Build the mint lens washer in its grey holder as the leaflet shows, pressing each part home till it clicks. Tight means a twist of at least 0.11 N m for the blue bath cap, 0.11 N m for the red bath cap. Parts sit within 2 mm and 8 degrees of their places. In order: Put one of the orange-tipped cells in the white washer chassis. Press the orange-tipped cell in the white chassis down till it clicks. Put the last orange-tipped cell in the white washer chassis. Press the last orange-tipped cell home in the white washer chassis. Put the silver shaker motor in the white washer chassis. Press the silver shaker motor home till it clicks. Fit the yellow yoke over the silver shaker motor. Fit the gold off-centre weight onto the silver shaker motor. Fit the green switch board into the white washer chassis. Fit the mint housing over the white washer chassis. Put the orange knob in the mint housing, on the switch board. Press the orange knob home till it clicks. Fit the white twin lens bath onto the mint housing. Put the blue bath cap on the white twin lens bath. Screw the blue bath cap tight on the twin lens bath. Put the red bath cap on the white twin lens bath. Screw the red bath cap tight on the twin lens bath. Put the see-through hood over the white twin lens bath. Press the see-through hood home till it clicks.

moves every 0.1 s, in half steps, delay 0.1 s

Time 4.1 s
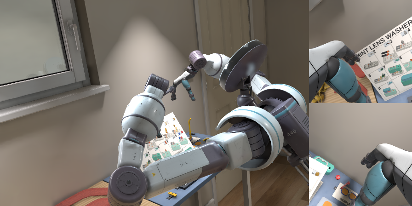C514 R524607671500600500422500563119t521486652i530630654m506630655e641598700 L471612555500600500578500438119t522514652i530370654m506370654e458617446

hold
Ri499500500m500498500
Ri497500500m500476498
Ri494500500m501446482
Ri493500499m502434454
Rm502452449
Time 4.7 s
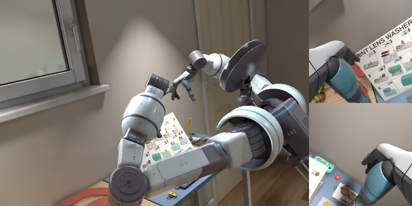C514 R524607671500600500422500563102t521486652i525629653m506588644e641598700 L471612555500600500578500438119t522514652i530370654m506370654e458617446

Rm502480464
Rm501495485
Rm500498492
Rm500500494
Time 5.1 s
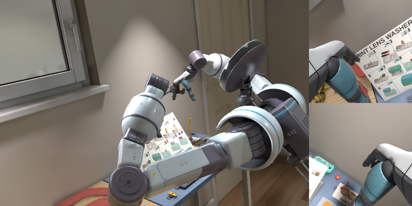C514 R524607671500600500422500563084t521486652i522625654m508555598e641598700 L471612555500600500578500438119t522514652i530370654m506370654e458617446

R500496500m500500496 L500496500
R500490500e492506501 L500490500e498498506
R501478498e486506501 L501480498e498492509
R501470498e484500500 L501470498e501484508
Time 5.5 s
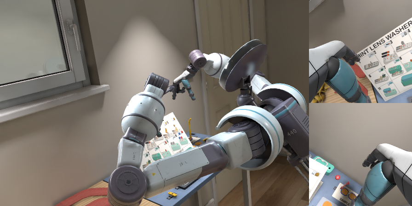C514 R524606671500600500422500563084t521486652i522625654m508554593e641599700 L471611555500600500578500438119t522514652i530370654m506370654e458617447

R501460498e486488498 L501462498e501474508
R500452500e487478497 L500454500e501466508
R500446500502500501500e484474497 L500446500e498462512
R500442500e484472497 L500442500502500501500e497462516
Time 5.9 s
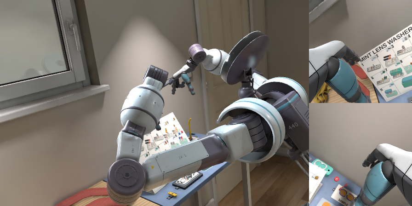C514 R525597671499600500422500563084t521486652i522625654m508554593e638596700 L471602555500600500578500438119t522514652i530370654m506370654e458612448

R500456500e487476497 L500454500e499468510
R500462500e490474497 L500462500e502468507
R500460500e493470496 L500460500e502466507
R500454500e493466496 L500456500e502462507
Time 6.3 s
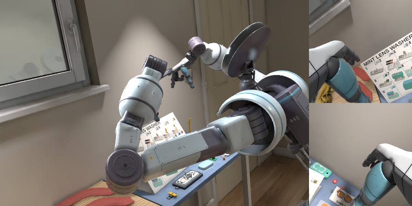C514 R524587671499600500422499563084t521486652i522625654m508554593e635591700 L471592555499600501578501438119t522514652i530370654m506370654e457605450

R500458500e493466496 L500458500e503460503
R500460500e493470496 L500460500e503462503
R500460500e495468496 L500460500e503462503
R500454500e494466495 L500456500e502460504
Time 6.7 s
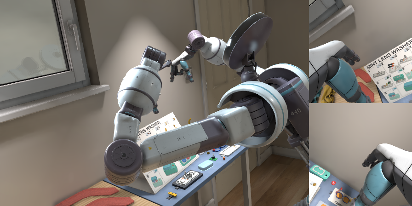C514 R525578671499600500422499563084t521486652i522625654m508554593e634585699 L471583555499600501578501438119t522514652i530370654m506370654e458597451

R500460500e495468496 L500460500e503462503
R500460500e495468496 L500460500e503464503
R500462500e498466496 L500460500e504462501
R500460500e500464494 L500458500e506460500
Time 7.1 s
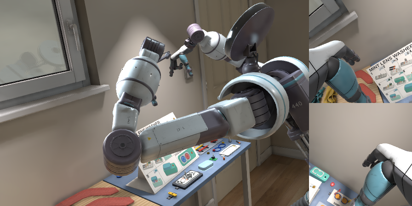C514 R525569671499600500422499563084t521486652i522625654m508554593e633578698 L471575555499600501578501438119t522514652i530370654m506370654e458589452

R501452498e497460495 L501452498e506456500
R501450498e497460495 L501450498e506454500
R501456498e498462493 L501456498e507456498
R500460500502500501500e501464493 L500460500e510458495
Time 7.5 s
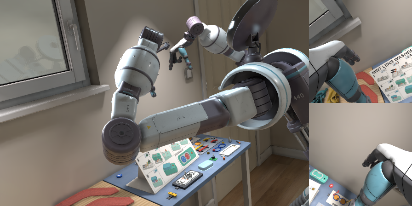C514 R525560671499600500422499563084t521486652i522625654m508554593e632570697 L471565555499600501578501438119t522514652i530370654m506370654e459580452

R500454500e502460491 L502458501502500501500e510456495
R500456500e502460491 L502458501e510456495
R501460498e501464490 L501460498e510460495
R500464500e502466488 L498462499e512460495
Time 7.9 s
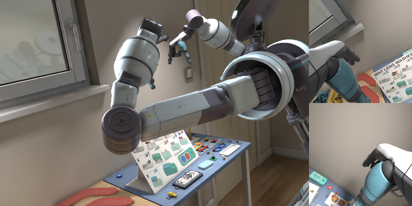C514 R525551671498600501422498563084t521486652i522625654m508554593e633562695 L471557555499600501578502438119t522514652i530370654m506370654e461571451

R500460500e503464487 L500460500e512458495
R499464502e502466486 L499464502e514460496
R499472502e504472485 L499472502e516464493
R499486502498500499500e506480484 L499484502498500499500e517470489
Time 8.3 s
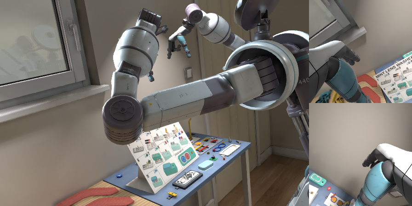C514 R525544671498600501423498563084t521486652i522625654m508554593e633555693 L471549555499600501578501438119t522514652i530370654m506370654e463563450

R497498503e500494487 L499494502e512486495
R497506503500500497500e494506495 L497502503498500499500e504500501
R496508502 L497506503e499508504
hold
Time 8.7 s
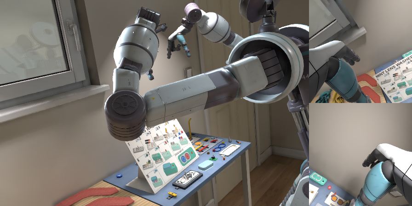C514 R525544671500600500422500563084t521486652i522625654m508554593e634553690 L471549555500600500578499438119t522514652i530370654m506370654e466560449

hold
hold
B497499498
B488494489
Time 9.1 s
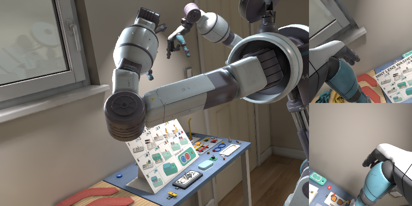C514 R524543671500600500422500563084t521486652i522625654m508554593e633553690 L471548555500600500578500438119t522514652i530370654m506370654e466560449

R503498500 B476487477
B468483470
B471485474
B483491486
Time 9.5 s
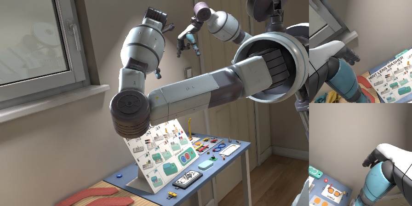C514 R544543675501600500427500568084t521486652i522625654m508554593e650553688 L483548563501600500574499433119t522514652i530370654m506370654e471560455

hold
hold
hold
L492502501
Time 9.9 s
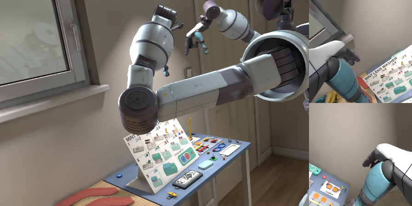C514 R549543675500600500427500569084t521486652i522625654m508554593e660553686 L486549563500600500573500432119t522514652i530370654m506370654e474560458

hold
hold
hold
hold
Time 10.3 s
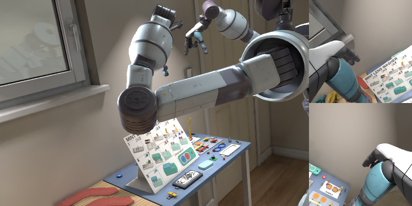C514 R551542675500600500428499569084t521486652i522625654m508554593e659553686 L488547563500600500573500432119t522514652i530370654m506370654e474560458

hold
hold
R503512510500494500500t500503501i499496501e522494501 L503498500
R508528520500488500500t500506501i499493500e542494500
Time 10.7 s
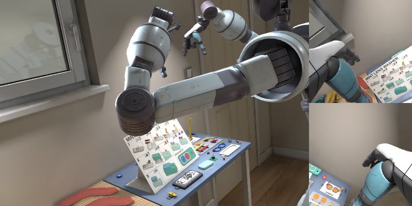C514 R548543675500600500427500569083t521486652i522625654m508554593e659553686 L486548564500600500573500432119t522514652i530370654m506370654e474560458

R504554532500482500500t500509501i500491500e553512499
R498574540500476503500t500510500i500491499e552532496
R492590549499474502500t500510500i500491500e553546494
R494594550500472500500t500511500i500490500
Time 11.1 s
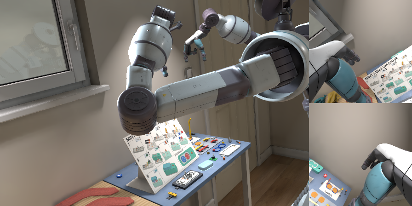C514 R549555682500600501418500557066t522497653i521613655m508554593e668555685 L487548563500600500573500432119t522514652i530370654m506370654e474560458

R497592549502472501500t500511500i500490495e540552489
R499596549500472503500t500510499i501490489e538556488
R499596549500472503500t500510494i502491485
R497596549502472501500t502511487i503491486
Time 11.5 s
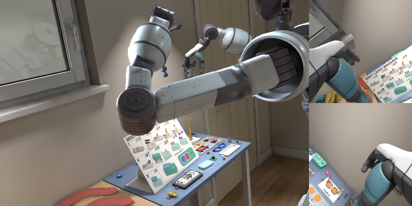C514 R548573691500600501409500542048t522509653i522600649m508554593e676566684 L487548563500600500573500432119t522514652i530370654m506370654e474560458

R494594550502472501500t502511482i502491491
R495596551502474501500t502508486i502491496
R495596551500476503500t500507492i500498499 L500500500
R495594551500476503500t500508498i500497500
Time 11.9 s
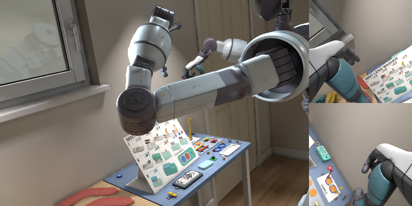C514 R547595702500600502402499521026t524524634i525587635m508554593e680574681 L487548564500600500573500432119t522514652i530370654m506370654e474560458

R496594554502476501500t500500502i501497499m500500499e495528494
R495596555502478501500t501507500i502489496m500500497e489526495
R492596556502480501500t500497499i500499500m501500500
R490596552503480502500t500501499m500500501
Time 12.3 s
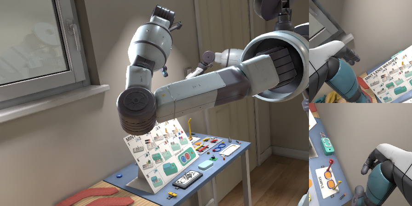C514 R546615714498600502400498504017t524530634i526580633m508554591e679580680 L487548563500600500573500432119t522514652i530370654m506370654e474560458

R491596547503478502500t500502499
R492600541502478501500t500509498i501493498m500500498
R490602535502476501500t500501500i500500501m500500501
R487602528503474502500t500500501i500502501m500500501
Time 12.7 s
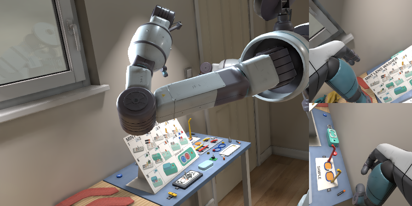C514 R544635723497600502401497488013t524534632i526580634m509554592e673588678 L487548563500600500573500432119t522514652i530370654m506370654e474560458

R486602522503472502500t500498501e447534489
R488602521503470502500e441530487
R488602516502470501500e432530485
R488602513503470500500
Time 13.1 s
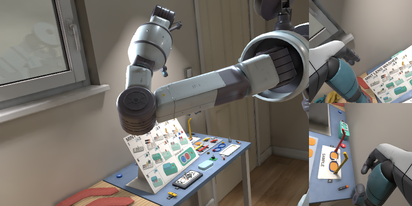C514 R542657728495600502405496468017t524532633i526584635m509554593e661596676 L487548563500600500573500432119t522514652i530370654m506370654e474560458

R487596511503472500500
R489582509502476501500
R493564507502482501500
R495546504503490500500
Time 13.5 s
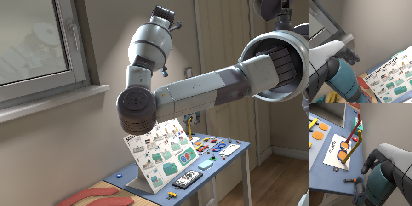C514 R539676729494600501413495451017t524532633i526584635m509554593e645601672 L487548564500600500573500432119t522514652i530370654m506370654e474560458

R499522502503496500500
hold
hold
hold
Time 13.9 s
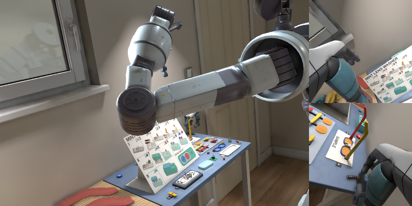C514 R539680730493600502415495448017t524532633i526584635m509554593e640602670 L487548563500600500573500432119t522514652i530370654m506370654e474560458

hold
hold
R496504492497500498500
R494508484495500496500
R494516481495500496500
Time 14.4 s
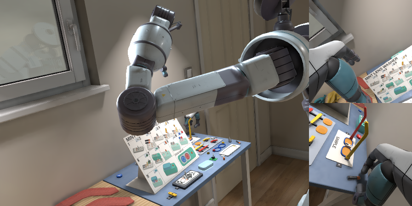C514 R539681729494600501415496448017t524532633i526584635m509554593e639602670 L487548563500600500573500432119t522514652i530370654m506370654e474560458

R497524483495502496500
R498528489
R499528494498500499500
R498520499
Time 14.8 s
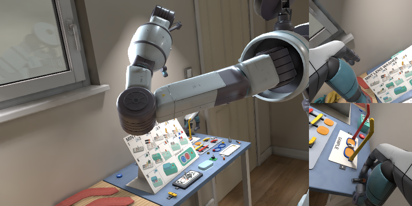C514 R538686725496600498414496449017t524532633i526584635m509554593e637604669 L487548563500600500573500432119t522514652i530370654m506370654e474560458

R500512500
hold
R500502500
hold
hold
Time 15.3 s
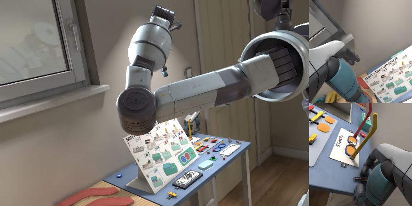C514 R538688725497600498414496449017t524532633i526584635m509554593e635605668 L487548563500600500573500432119t522514652i530370654m506370654e474560458

R500502500
R500504500
hold
hold
hold
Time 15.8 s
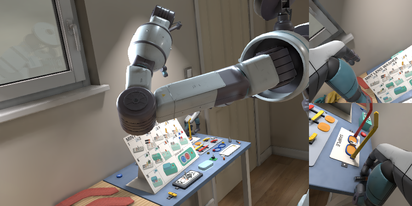C514 R538688725497600498414496448017t524532633i526584635m509554593e635605668 L487548563500600500573500432119t522514652i530370654m506370654e474560458

R500502500500502500500
R500504500
hold
R500502500
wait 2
R500502500
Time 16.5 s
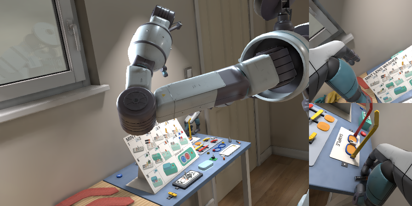C514 R538689725497600498414496449017t524532633i526584635m509554593e635605667 L487548563500600500573500432119t522514652i530370654m506370654e474560458

R500504500
hold
hold
hold
R496502499
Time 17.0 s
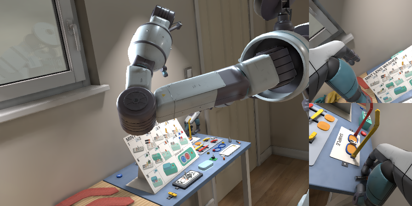C514 R538690725497600498414496449017t524532633i526584635m509554593e634605667 L487548563500600500573500432119t522514652i530370654m506370654e474560458

R490502500t500502500i500498500
R491502499t499505500i500495500
R496502499t500505500
Rt500503500i501495500
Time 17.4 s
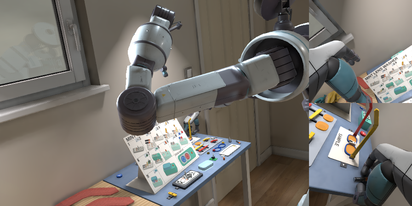C514 R537690725497600498414496449012t524535633i526581635m509554593e632605667 L487548563500600500573500432119t522514652i530370654m506370654e474560458

Ri500495500
Rt500501500i501495500
Rt500502500i500495500
Rt500503500i501495500
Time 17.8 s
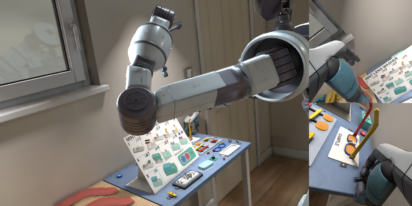C514 R537690725497600498414496449007t524538633i527575635m509554593e632605667 L487548563500600500573500432119t522514652i530370654m506370654e474560458

Rt500503500i500495500
Rt500504500i501495500
Rt500504500i500495500
Rt500499500i500500501
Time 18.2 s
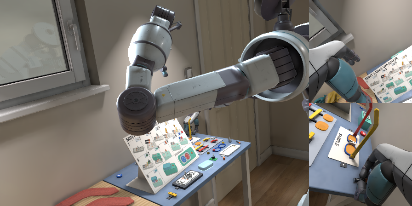C514 R537690725497600498414496449000t524541633i527570635m509554593e632605667 L487548563500600500573500432119t522514652i530370654m506370654e474560458

Rt500501499i500499499m500500498
Rt501503498i501497498m500499496
Rt501502499i501498499
Rt500504499i500497499m500500496
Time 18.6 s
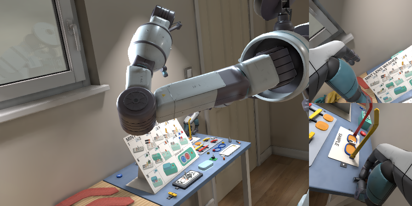C514 R537690725497600498414496449000t524542632i528569635m509554590e633605667 L487548563500600500573500432119t522514652i530370654m506370654e474560458

Ri500497499m500500496
R500494500m500500496
R500484500i501496498m500500496
R503470502499502502500t501503499m500500496e528490513
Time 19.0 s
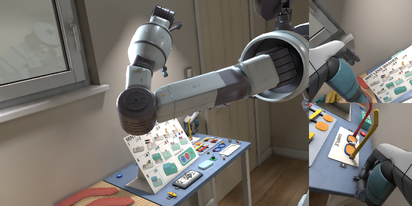C514 R537689725497600498414496449000t524543632i527568635m509554586e633605667 L487548563500600500573500432119t522514652i530370654m506370654e474560458

R509458504499504502500m500500496
R525436506500512500500
R540416506500522500500m500501497
R550400502500530503500
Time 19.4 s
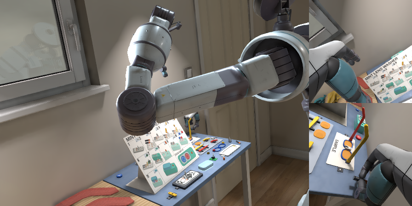C514 R540679726497600499411496455000t525543632i528568635m509554581e642603670 L487548564500600500573500432119t522514652i530370654m506370654e474560458

R551394487500532503500
R548396463499532502500e634464515
R542404439500532500500
R530424413500528500500
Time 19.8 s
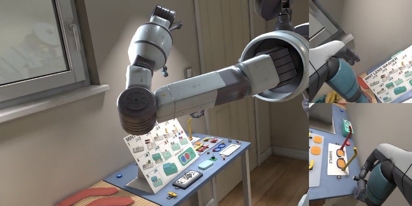C514 R550657722496600501403496476000t525543632i528568635m509555579e669598674 L487548564500600500573500432119t522514652i530370654m506370654e474560458

R519436395500526503500m500501499
R508454383499522502500
R498464376500522500500
R486478372500520500500
